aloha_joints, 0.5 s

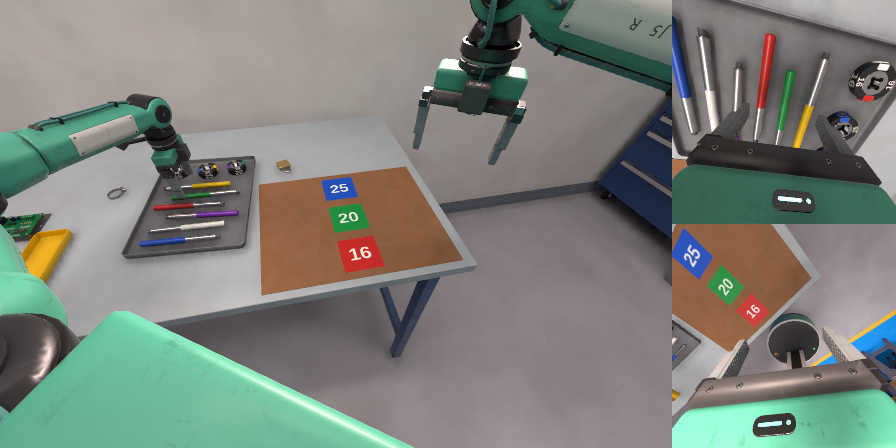R joints 109 16 -89 86 -72 98 -109, 578 4 326, 0 0 -100, 0 -100 0, 110. L joints 81 75 -89 72 90 -81 -63, 557 676 66, 0 0 -100, 86 51 0, 98. Torso joints 613. Camera 129 33 581, 63 25 -74, 37 -93 0
[1.412, 1.315, -1.559, 1.255, 1.575, -1.420, -1.098, 0.89, 1.908, 0.274, -1.549, 1.494, -1.255, 1.705, -1.897, 1.00, 0.613]

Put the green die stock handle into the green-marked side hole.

[1.391, 1.271, -1.556, 1.268, 1.564, -1.396, -1.040, 0.28, 1.908, 0.274, -1.549, 1.494, -1.255, 1.705, -1.897, 1.00, 0.613]
